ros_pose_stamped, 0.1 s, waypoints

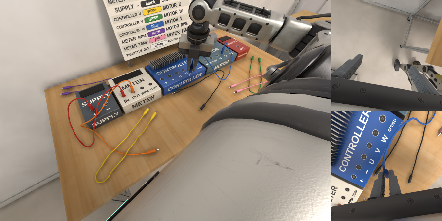R 363 -440 133, 5 -8 -100, -83 -56 0, 11. L 294 429 216, 20 -3 -98, -15 -99 0, 110. Base. Head -43 54. Camera 94 -49 478, 43 -39 -81, -68 -74 0
right_pose: {position: {x: 0.3626, y: -0.4396, z: 0.1327}, orientation: {x: 0.883, y: -0.468, z: 0.042, w: 0.023}}
right_gripper: {position: 0.0107}
left_pose: {position: {x: 0.2943, y: 0.4286, z: 0.2161}, orientation: {x: 0.992, y: -0.073, z: 0.099, w: 0.009}}
left_gripper: {position: 0.1100}
base: {forward: 0.0000, left: 0.0000, turn_left: 0.000}
head: {pan: -0.745, tilt: 0.949}

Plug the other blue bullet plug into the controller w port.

right_pose: {position: {x: 0.3694, y: -0.4608, z: 0.1438}, orientation: {x: 0.904, y: -0.401, z: 0.137, w: 0.058}}
right_gripper: {position: 0.0000}
left_pose: {position: {x: 0.2942, y: 0.4286, z: 0.2161}, orientation: {x: 0.993, y: -0.069, z: 0.097, w: 0.007}}
base: {forward: 0.0000, left: 0.0000, turn_left: -0.001}
head: {pan: -0.735, tilt: 0.945}
